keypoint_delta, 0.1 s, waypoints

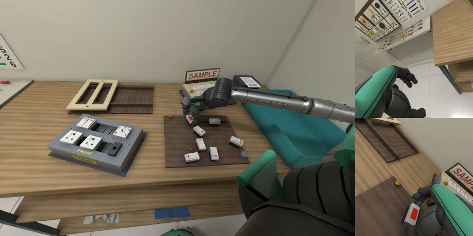R 87 398 422, -1 100 0, -38 0 92, 43, tips 15 17 124, 24 75 125, 6 75 125, -10 40 66, -22 39 60. L -633 240 -91, 0 100 0, 57 0 -82, 55, tips 15 -12 124, 24 -81 126, 6 -82 125, -10 -40 66, -21 -39 60. Base. Head -35 37. Camera 435, 6 68 73, 100 -8 0

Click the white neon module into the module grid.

R500500500493500515507500485t500512498i500496499m500496498r500500497l501500497 L501500500502500497497500505t500501500i500500500m500499500r500500500l500500500 B500500500
